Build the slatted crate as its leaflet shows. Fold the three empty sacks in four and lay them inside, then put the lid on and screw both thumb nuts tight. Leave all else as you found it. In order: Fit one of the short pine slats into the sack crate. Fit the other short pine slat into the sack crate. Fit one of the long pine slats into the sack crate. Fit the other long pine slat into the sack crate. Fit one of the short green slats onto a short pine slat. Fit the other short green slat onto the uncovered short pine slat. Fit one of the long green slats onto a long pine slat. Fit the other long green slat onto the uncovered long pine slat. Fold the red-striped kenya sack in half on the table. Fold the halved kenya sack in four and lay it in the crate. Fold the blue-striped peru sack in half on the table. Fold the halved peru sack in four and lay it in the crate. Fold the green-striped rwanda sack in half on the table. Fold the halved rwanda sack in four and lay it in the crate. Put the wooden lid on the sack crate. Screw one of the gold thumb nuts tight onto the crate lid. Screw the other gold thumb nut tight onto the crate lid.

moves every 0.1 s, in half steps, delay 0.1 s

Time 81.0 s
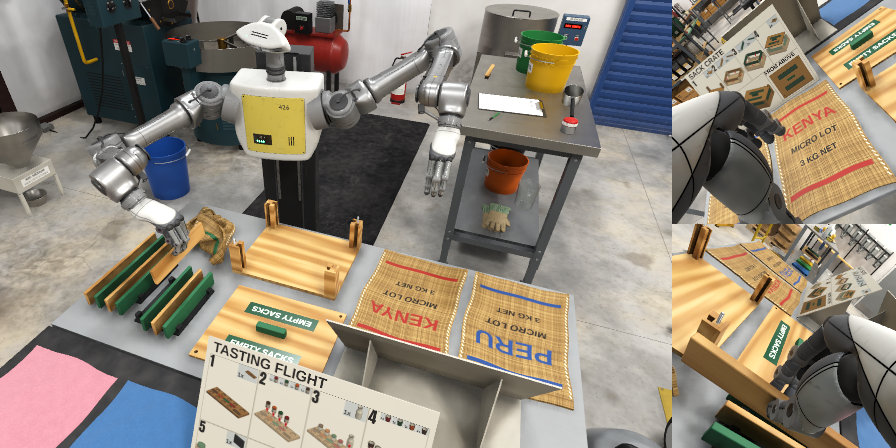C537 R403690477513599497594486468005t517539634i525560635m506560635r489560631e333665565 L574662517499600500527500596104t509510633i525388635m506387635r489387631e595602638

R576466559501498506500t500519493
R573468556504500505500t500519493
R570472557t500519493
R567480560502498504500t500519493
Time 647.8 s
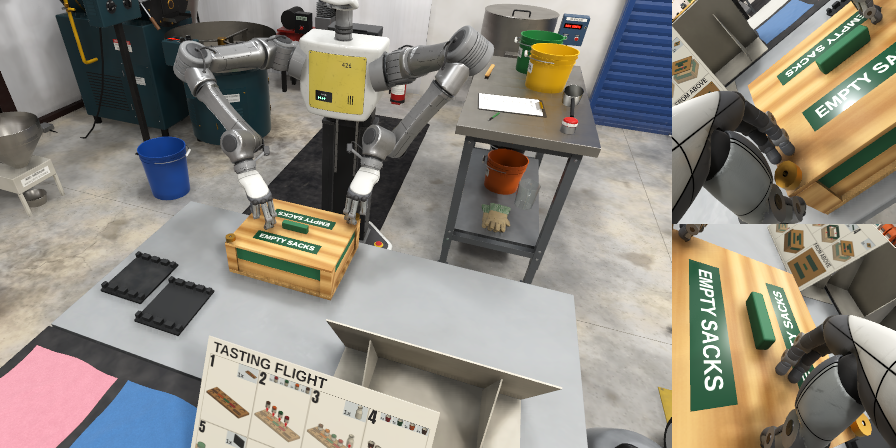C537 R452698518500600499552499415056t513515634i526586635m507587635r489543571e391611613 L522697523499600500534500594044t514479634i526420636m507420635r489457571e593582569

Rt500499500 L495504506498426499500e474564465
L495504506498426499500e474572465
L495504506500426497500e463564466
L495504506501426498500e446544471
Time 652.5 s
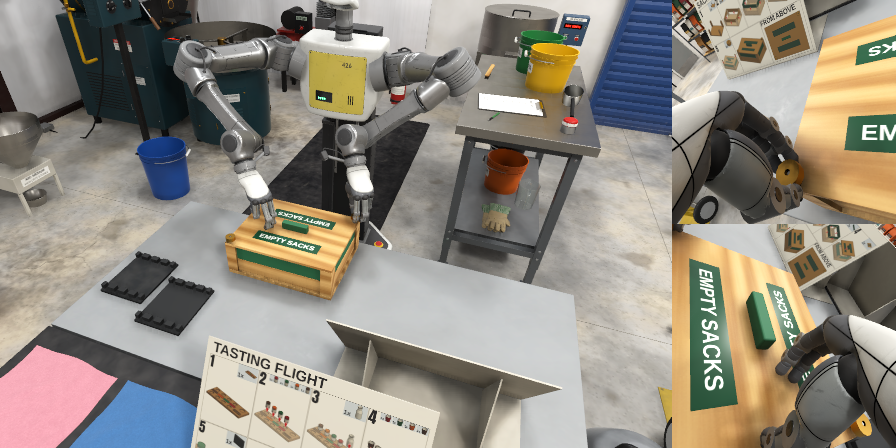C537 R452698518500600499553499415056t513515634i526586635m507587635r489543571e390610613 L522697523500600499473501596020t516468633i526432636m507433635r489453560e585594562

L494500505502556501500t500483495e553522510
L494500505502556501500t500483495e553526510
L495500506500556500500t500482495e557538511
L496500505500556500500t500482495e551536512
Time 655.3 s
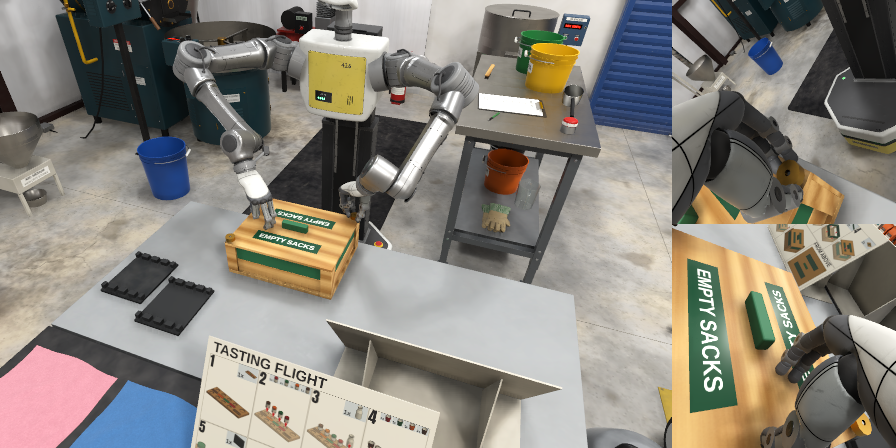C537 R452698518500600499552499415055t513515634i526586635m507587635r489543571e390610613 L521697523499600499553500415020t515468634i525432635m506433635r489453560e585604559

Rt501504500 L500502510502556497500t498487496i499510497m500504498
L499502514502558497500t498486496i499511497m500506498
Rt500502501m499499501 L499504517501558498500t498488496m500505498
Rt500501501 L501504516501556498500t498489496i498509497m500504498
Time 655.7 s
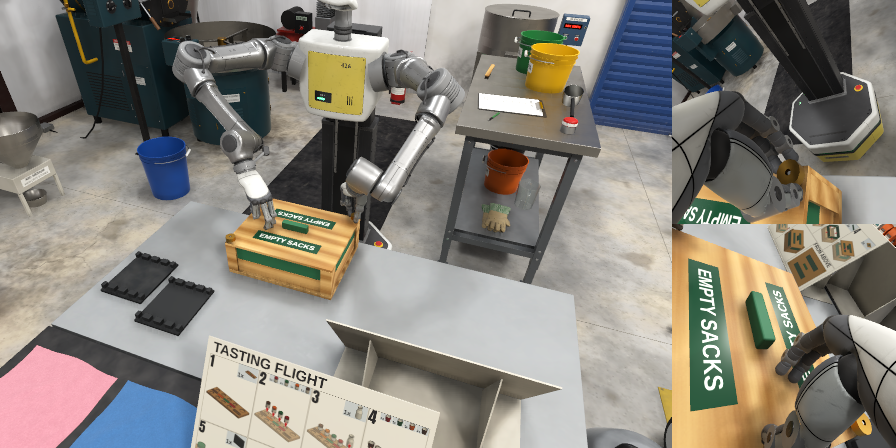C537 R452698518501600499552499415053t513517633i526586635m507587635r489543571e390611613 L521697522499600500515500401020t516467634i526432636m506433635r489453560e576607557

L501502516502556497500t498489496
Rt500500501 L499502517502558497500t498488496i498509497
Rt500499500m501500499 L501502516501558498500t498488497m500503499
L500502513500558497500t498488497
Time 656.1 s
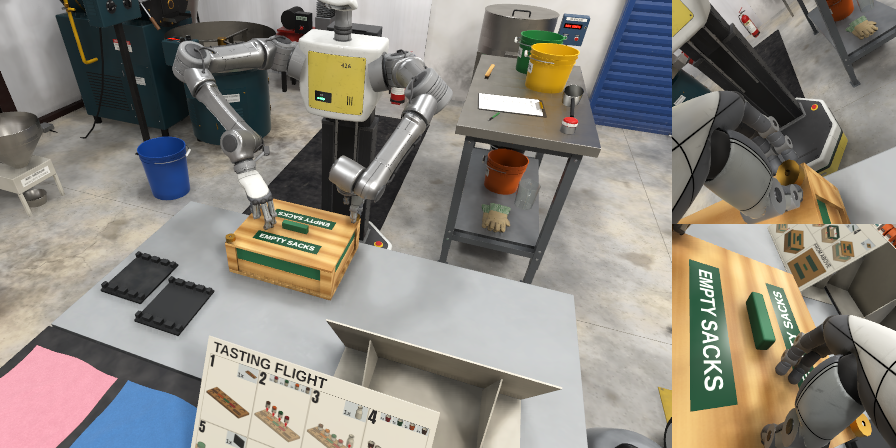C537 R452698517501600499553499415053t513517634i526586635m506587636r489543571e391610613 L521697522499600500475500403020t516468634i526432635m506433635r489453560e567607556

Rt500498500 L500502513500550497500t498488497
L499500512501540498500t497488497e448534495
Rt500497500 L500500510501526498500t497488497e454536494
Lt497488496
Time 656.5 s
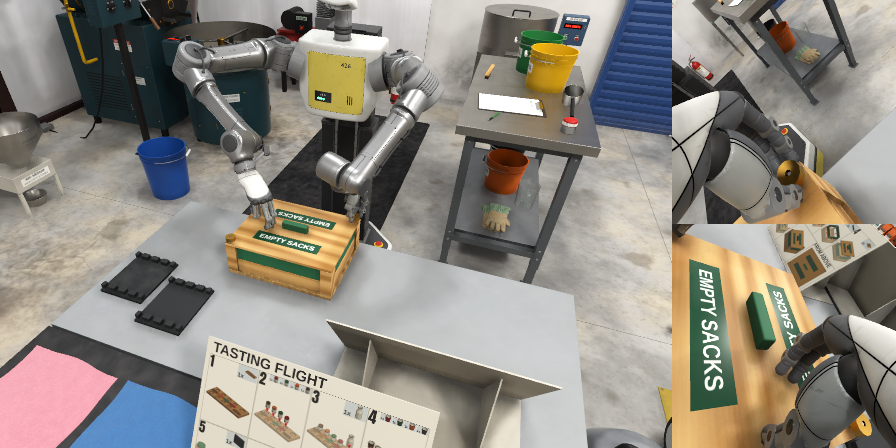C537 R453698517501600499552499415053t513517634i526586635m507587635r489543571e391610613 L521697522499600500445499416020t515468634i526432635m506433635r489453560e561604556

Rt500497500 Lt497488496
Rt499496500 Lt497488496
Lt497488497
Lt498494499i500504499m500501500
Rt499496500 Lt500500501i500501500m500501500
L500502510t500501500i500499500m500499500
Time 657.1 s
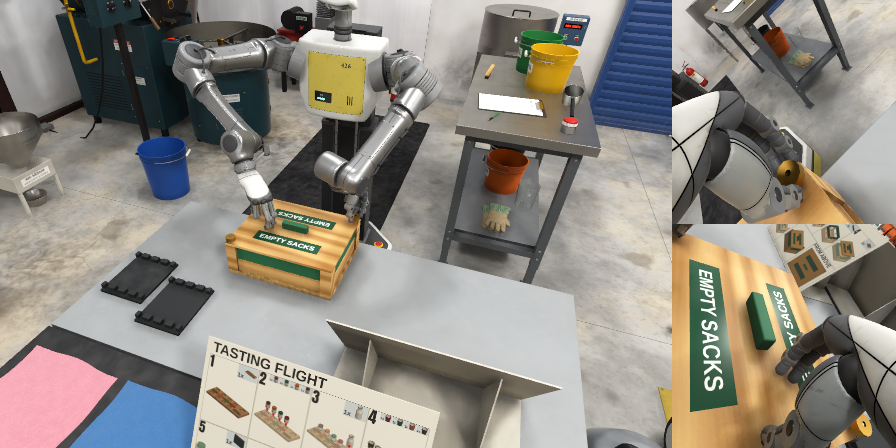C537 R453698517501600499553499415054t513516634i526586635m507587635r489543571e391610613 L521697522500600499444499417021t515469634i526432636m506433635r489453560e560603557

Rt499495500 L500502510501502498500
Lt500501499i500499499m500499499
Li500499500m500499500
Lt499504500i500495500m500495500
Lt499508500i500491500m500490500r500502505
Lt499508500i500491500m500490500
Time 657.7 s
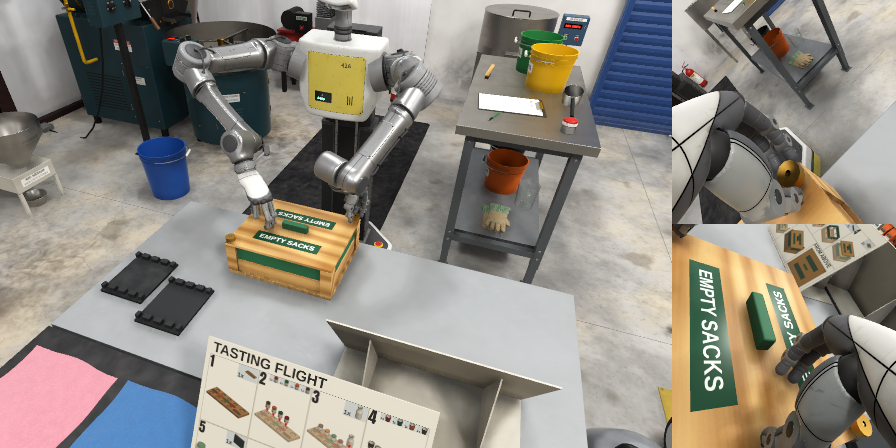C537 R453698517501600499553499415055t513515634i526586635m507587635r489543571e390611613 L521697522500600500443499418026t515471634i526429636m506430635r489453560e560603557

Lt499505500m500493500r500501506
Lr500501506
Rt499496501 L499504512r500501505
Lr500501504
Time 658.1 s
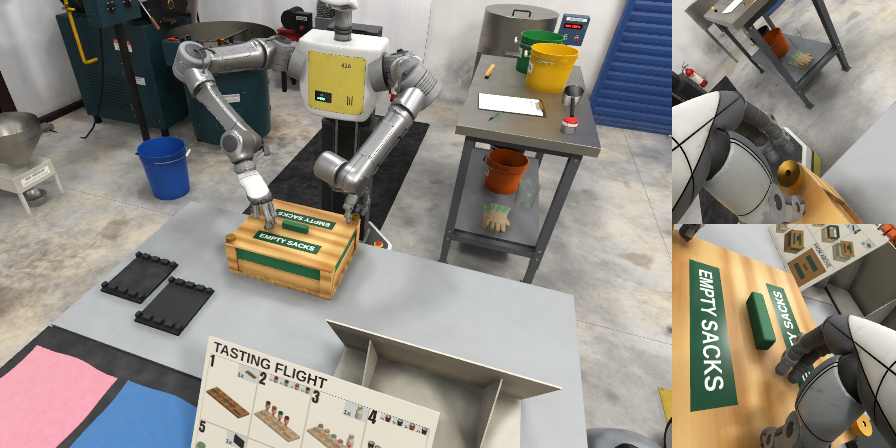C537 R453698517501600499552499415055t513515634i526586635m507587635r489543571e390611613 L521697522500600500443499418043t514479634i526420636m506420635r489455567e560603557

Lr500501502
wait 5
Rt499497499
L503504510
hold
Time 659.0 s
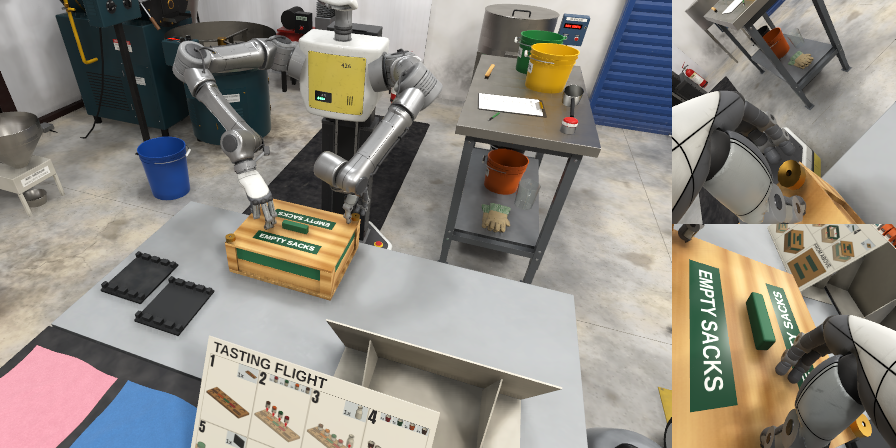C537 R453698517501600499552499415055t513515634i526586635m507587635r489543571e391610613 L521697523500600500443500418043t514479634i526420636m506420635r489457571e560603557

hold
hold
L500502510501486498500
L500502513501468498500
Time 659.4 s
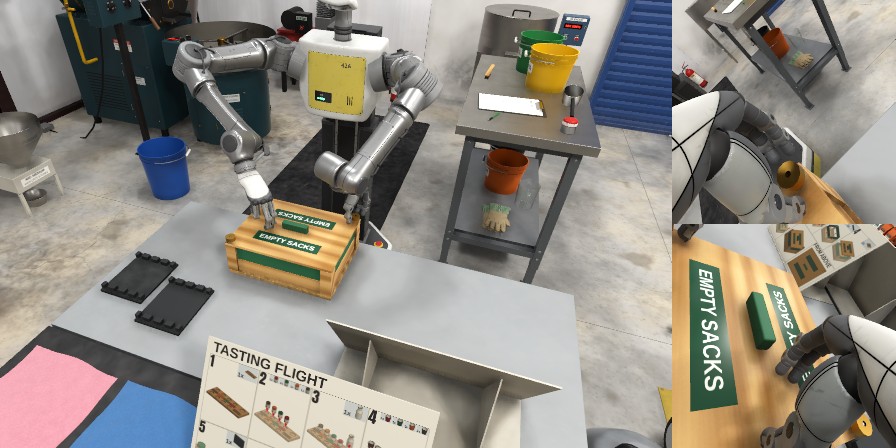C537 R453698517501600499552499415056t513515633i526586635m507587635r489543571e390611613 L521697523500600500443500418043t514479634i526420636m506420635r489457571e560603557

L499504514503450500500
Rt499497501 L501506516503436500500
L501506516503430500500
L501504516503428500500
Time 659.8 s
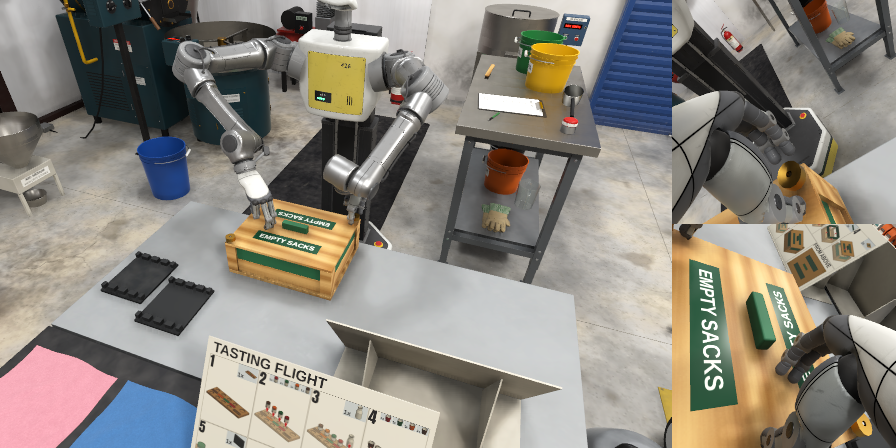C537 R452698517501600499552499415056t513514634i526586635m507587635r489543571e390611613 L521697523500600500475500403043t514479634i526420636m506420635r489457571e566606556

Rt500498500 L499502514502428501500
L499504514500428500500e528540496
L500502510500426500500
L501500506500426500500
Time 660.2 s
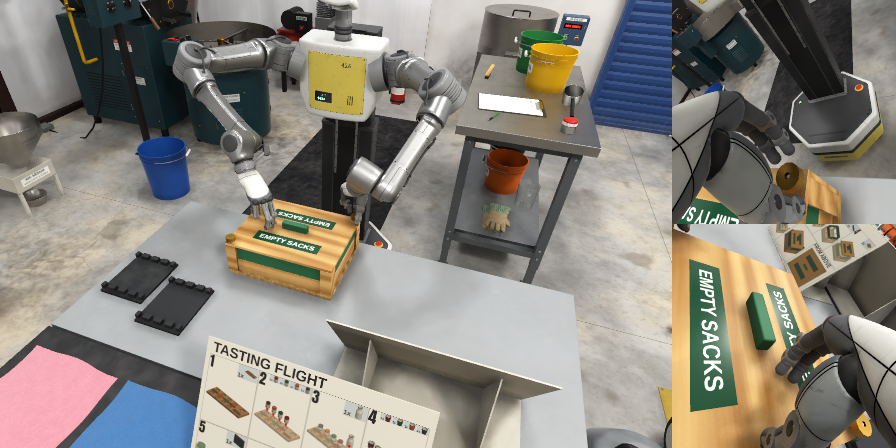C537 R453698517500600499553499415056t513514634i526586635m507587635r489543571e390610613 L521698523500600500528500404043t514479634i526420636m506420635r489457571e578607557

L502502504500426500500
L500502503499426502500
L499502504499424502500
Rt500499500 L499502504499424502500
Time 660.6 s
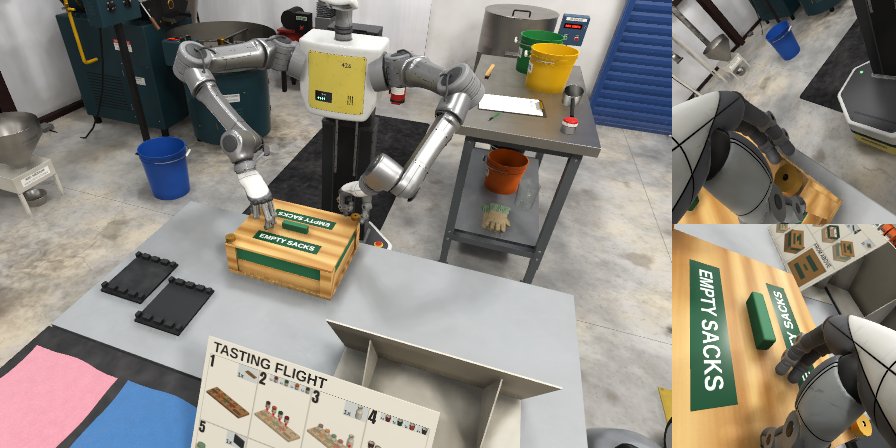C537 R453698517501600499553499415056t513514634i526586635m507587635r489543571e390610613 L521697523500600500573499432043t514479634i526420636m506420635r489457571e592604561

L500500503500426500500
L500500503500426500500
L498500503500426500500e515502507
L499502504498426499500
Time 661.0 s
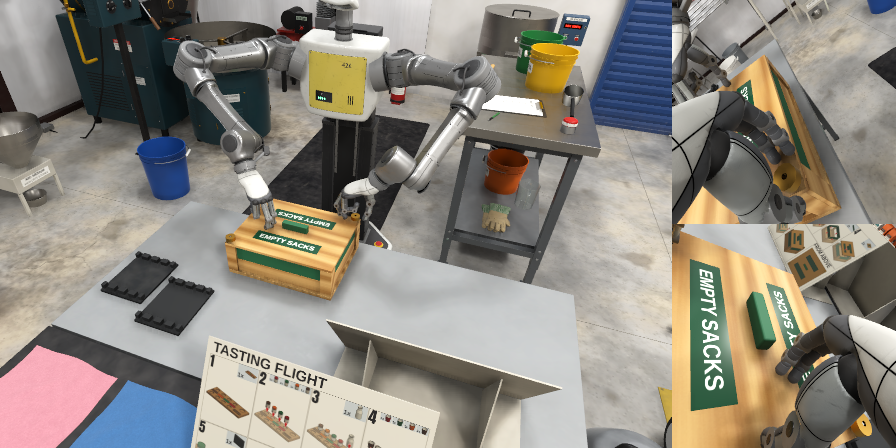C537 R452698517500600499553499415055t513515634i526586635m507587635r489543571e390611613 L521697523500600500598500480043t514479634i526420636m506420635r489457571e603601566

Rt500499501 L498500503498426499500
L496500505497426500500
L495500506498426499500
L495500506498428499500
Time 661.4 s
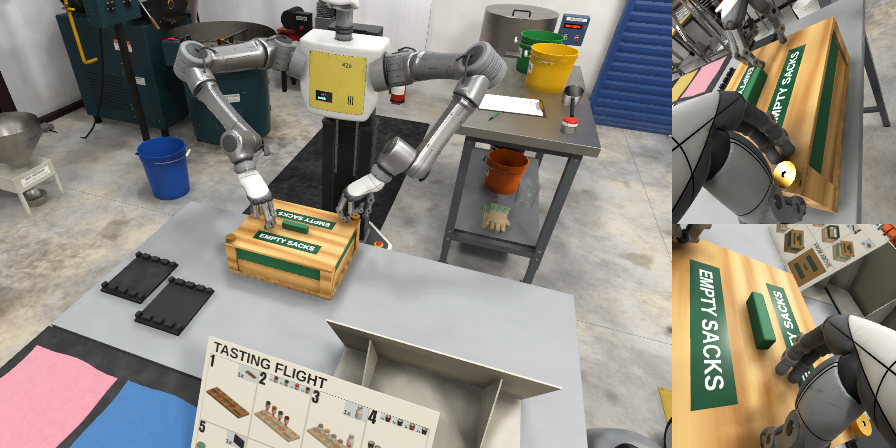C537 R452698518500600499553499415055t513515634i526586635m507587635r489543571e390611613 L522698523499600500594500534043t514479634i526420636m506420635r489457571e604591570

L492498504498430499500e452490483
L495500504498432499500e463508482
L499504504498430499500e472522478
L499502504498428499500e475534473
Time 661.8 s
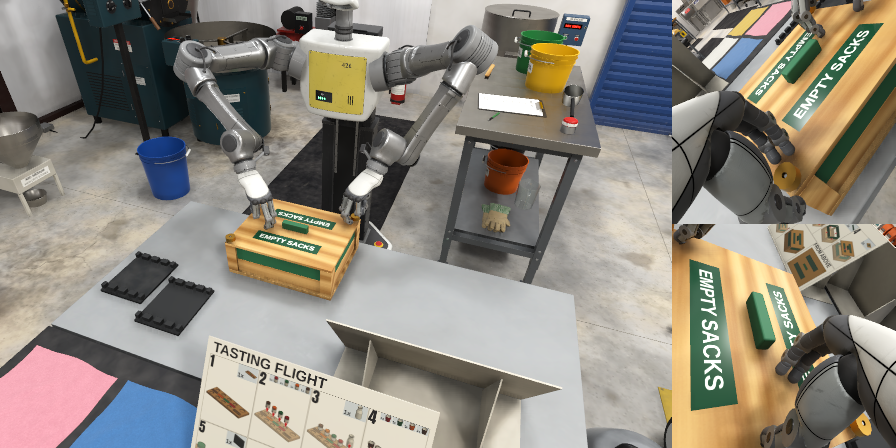C537 R452698518501600499552499415055t513516635i526586635m507587635r489543571e391611613 L521697523499600500565500576043t514479634i526420636m506420635r489457571e595582570

Rt500498499 L498504506498426499500e476546469
L497504508498426499500e477556467
L495504506501426498500e476564466
Rt500498500 L495502506501426498500e474570465
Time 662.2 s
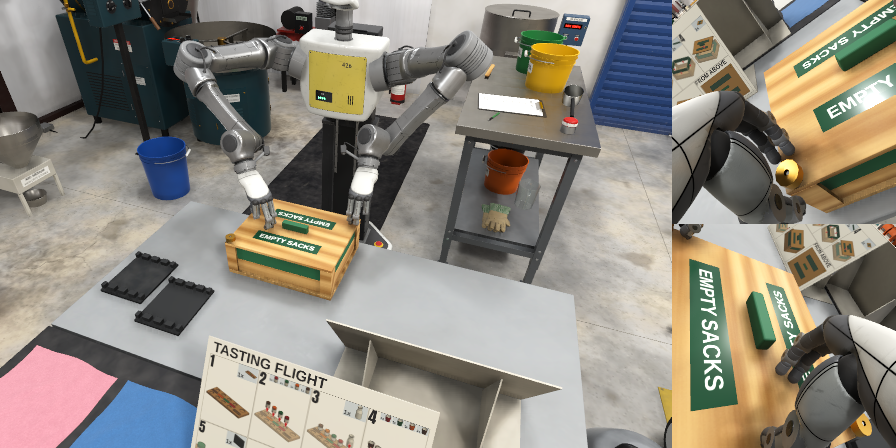C537 R452698517500600499552499415055t513515634i526586635m507587635r489543571e391611613 L522697523499600499517501599043t514479634i526420636m506420635r489457571e592586567

L497504508501426498500e466568466
L497504508500426497500
L495502506500426497500
L492500507500426500500
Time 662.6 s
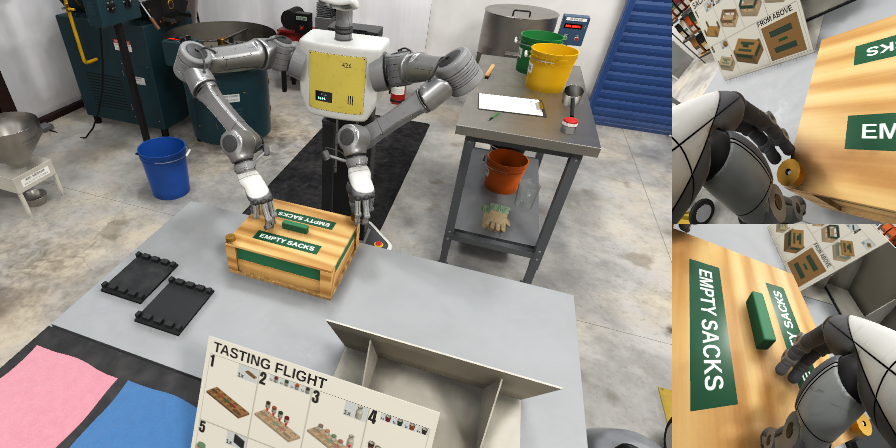C537 R452698517500600499552499415056t513514634i526586635m507587635r489543571e391611613 L522698523499600500464500593043t514479634i526420636m506420635r489457571e585595562

L492502507500426500500e435530480
Rt500499501 L494502505501426498500e438528482
L494500505501438498500e448530485
L494500508502452501500
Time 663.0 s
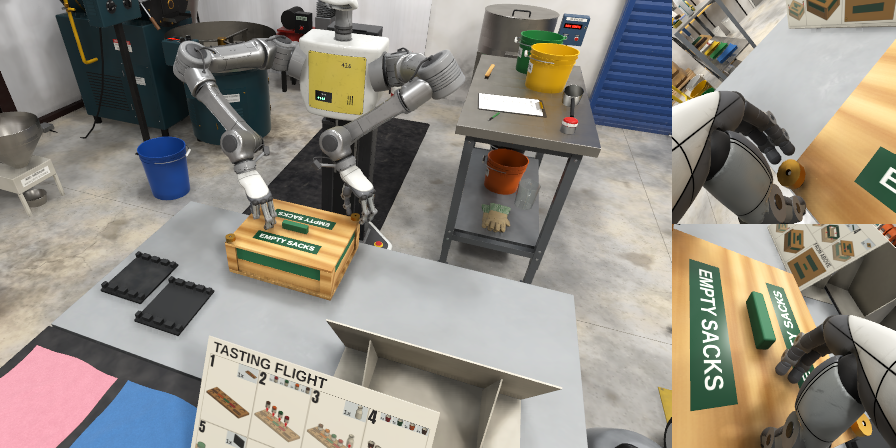C537 R452698517501600499552499415056t513515634i526586635m507587635r489543571e391611613 L522697523500600499421500561043t514479634i526420636m506420635r489457571e573596559

L495502506500472500500
hold
hold
hold
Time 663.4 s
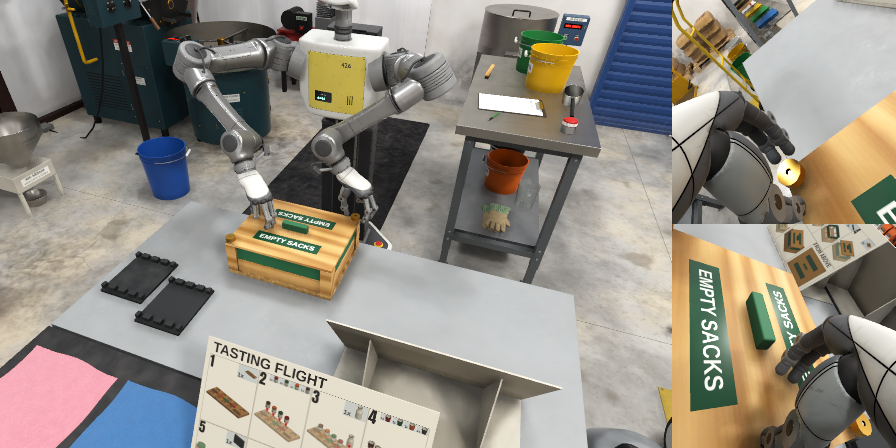C537 R452698517500600499552499415055t513515634i526586635m507587635r489543571e391610613 L522698523500600499409500542043t514479634i526420636m506420635r489457571e569597558

hold
Rt500499500
L495500504
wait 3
Lt500498500i500503500m500502500
Lt501494500i500507500m500506500
Lt501491500i500510500m500509500
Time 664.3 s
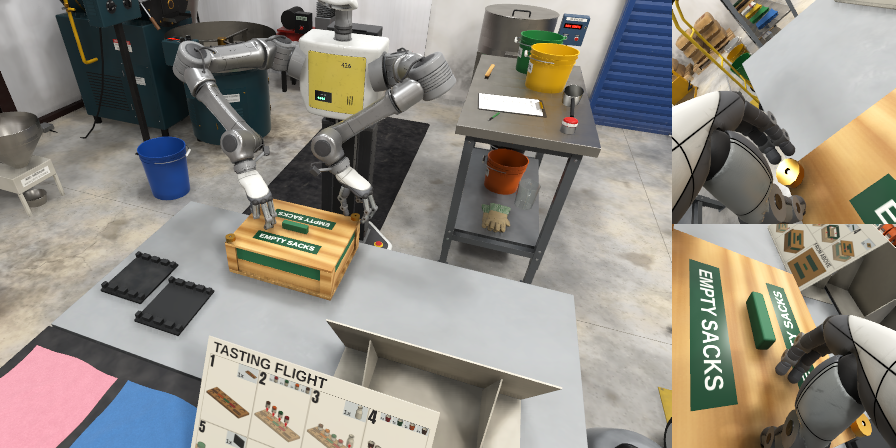C537 R452698517500600499552499415055t513515634i526586635m507587635r489543571e391610613 L521697523500600499409500542041t514478634i526421636m506421635r489457571e569597558

Lt502490501i499511500m500510501
Rt500499499 Lt501491501i499506500m500504501
Lt500497500i500501500m500505500
Li500504499m500502499
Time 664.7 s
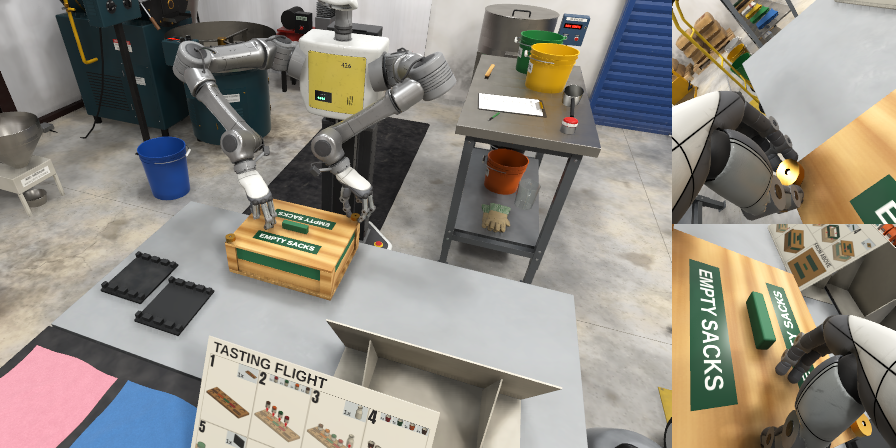C537 R452698517500600499552499415055t513515634i526586635m507587635r489543571e391610613 L521697523500600499409500542023t515469635i526430636m506430636r489457571e569597558

Rt500499500 Lt501491497i499508498m500505498r500500498
Lt501486496i498510497m500507497r500500497
Lt501487496r500500497
Rt500500501 Lt501486496i499510497m500507498r500500497
Lt501487496r500500497
